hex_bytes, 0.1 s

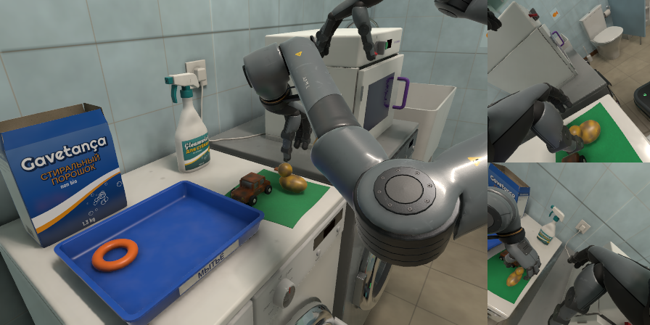R 218 83 724, 0 100 0, -78 0 63, 96, tips 17 -13 122, 29 106 124, 6 107 125, -18 107 121. L 107 282 665, 0 100 0, -54 0 -84, 60, tips 17 -8 124, 27 -85 125, 6 -85 125, -16 -85 121. Camera 396, -2 43 90, 100 4 0

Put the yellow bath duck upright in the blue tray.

7FF8008008008008000008008008008008008008008008008008008007FF8018428008008005F9800800800800800800800800800800800800
